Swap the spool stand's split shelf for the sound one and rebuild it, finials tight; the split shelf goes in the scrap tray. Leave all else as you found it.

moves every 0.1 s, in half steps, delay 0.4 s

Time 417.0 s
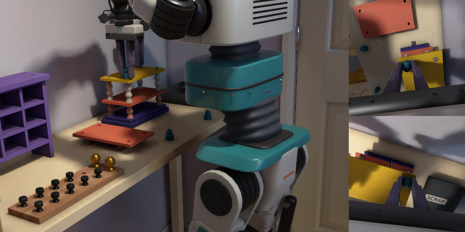C517 R465584693500600500537500593026e539517680 L459584643500600500416500554026e450491573

hold
hold
R500500500
hold
R500498500500524500500 L500500500500524500500
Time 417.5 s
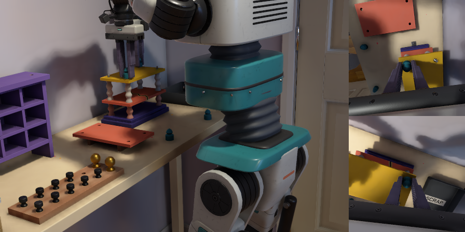C517 R465584693500600500536500593035e539517680 L459584643500600500415500553026e450491573

R500498500500568500500 L500500500500568500500e490512497
R500500500500598500500 L498500500500598500500
R500500500500606500500e500490500 L500500500500606500500e485518494
R500500500500608500500 L500500500500608500500
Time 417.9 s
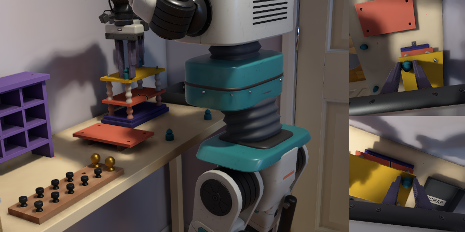C517 R465584693500600500538500592034e539517680 L459584643500600500417500555034e450491573

R500500500500608500500 L500500500500608500500e488520500
R500500500500608500500 L500502500500608500500
R500500500500608500500 L500500500500608500500e490518499
R500500500500608500500 L500500500500608500500
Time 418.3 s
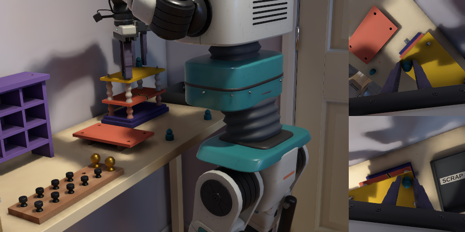C517 R465584693500600500590500543034e539516679 L459584643500600500475500597034e447494572

R500500500500608500500 L500500500500608500500e492516499
R500500500500608500500 L500500500500606500500
R500500500500608500500 L500500500500606500500
R500500500500608500500 L500500500500608502500e494514499
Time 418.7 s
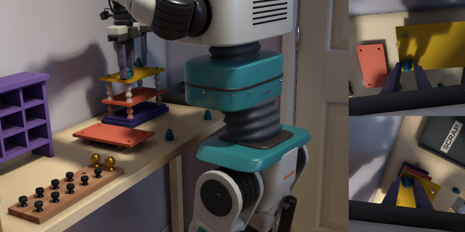C517 R465584693500600500593500462034e539515679 L459584643500600500555500584034e444498572

R500500500502608500500 L500500500500608502500
R500500500502582500500 L500500500500584500500
R500500500500538502500 L500500500500538500500e500502500
L500502500500508500500
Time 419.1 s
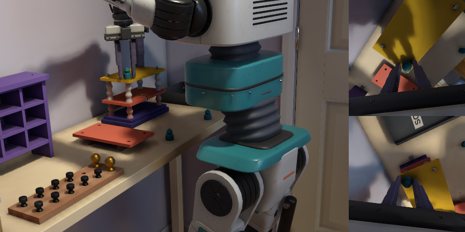C517 R465584693500600500535500406034e538514679 L459584643500600500599500517034e442503571

R500498500500500500500
R500498500500500500466 L500500500500500500467
hold
hold
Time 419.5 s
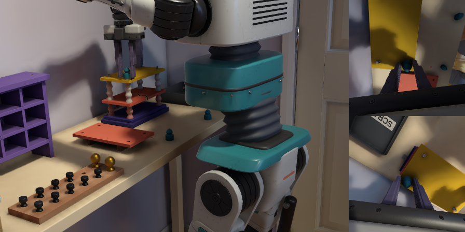C517 R465584693500600500487500401034e539514679 L459584643500600500595500469034e441505571

hold
hold
hold
R500500500500478500500 L500500500500478500500
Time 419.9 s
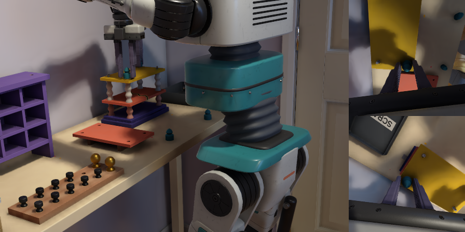C517 R465584693500600500487500401034e539514679 L459584643500600500595500468027e441505571

R500500500500440500500 L500498500500440500500
R500500500500414500500 L500498500500414500500e506484501
R500498500500406500500 L500498500500406500500
R500498500500406500500 L500496500500406500500
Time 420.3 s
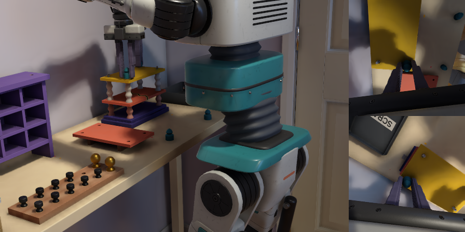C517 R465584693500600500489500401025e539514679 L459584643500600500596500471026e441505571

R500500500500406500500 L500498500500406500500e508482501
R500500500500406498500 L500498500500406500500
R500498500500406500500 L500498500500406500500
R498498500500428500500 L500500500500428500500e508486501
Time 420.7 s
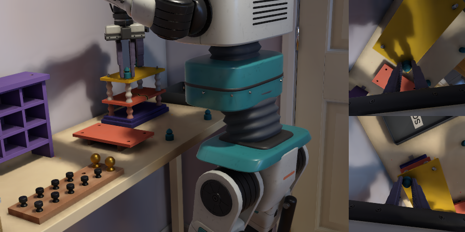C517 R465584693500600500551500414025e539514680 L459584643500600500594500534026e442502571

R500500500500466500500 L500500502500466500500
R500500500 L500500500
hold
hold
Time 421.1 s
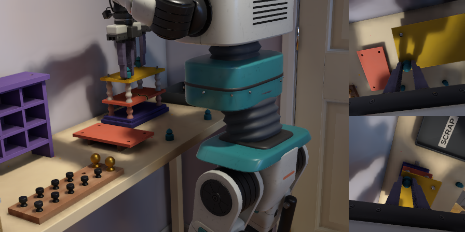C517 R465583693500600500595500467025e539515680 L459583643500600500550500587026e444499572

R500488500 L500488500
R502474498 L500474500500504500500
R511458495500508500500e512468502 L505462497500518500500
R525450491500516500500e527466510 L513460492500532500500
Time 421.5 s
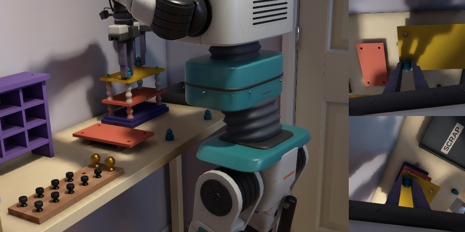C517 R465583693500600500597500475025e539515679 L459583643500600500542500591026e444498572

R553468483500522500500 L526478483500538500500
R578496472500524500500 L539502477500542500500
R595514467498528500500 L553526469498554500500e493502493
R606524464498530498500 L564542462498566500500e492508497
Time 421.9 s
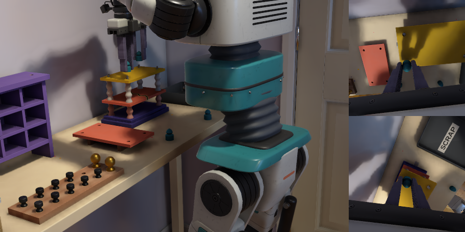C517 R467576693500600500596500471025e540512680 L459577643500600500551500586026e445496571

R610526463498532498500 L568550459500572500500e494514501
R608526460498532498500 L568552457500574498500e495520505
R608534462498532498500 L570552457498576498500e499522510
R606544464498532498500 L570550459498574500500
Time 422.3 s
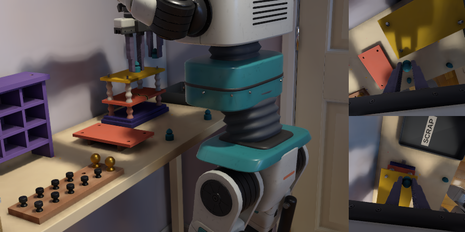C517 R484576687499600501588501453025e557509687 L469579637500600500579500561026e443495569

R598556465498532500500 L568554459500574500500
R589568468498530500500 L564558460500574500500
R576582472498530498500 L557566465500574500500e516534530
R564594478498532498500 L548574470500574500500e518536531
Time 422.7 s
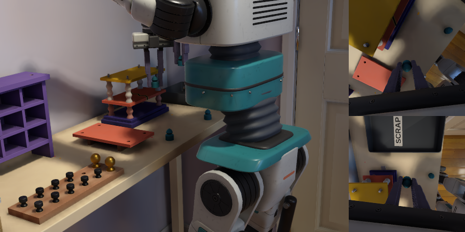C517 R508583678500600501574501433025e580511690 L485591628500600500600500507026e442498570

R547604484498532500500 L539582477500574498500e516546528
R532608488500530500500 L528586484500572498500e517552526
R517596494500526500500 L515574492500560500500
R508578499500520500500 L506560497500546500500
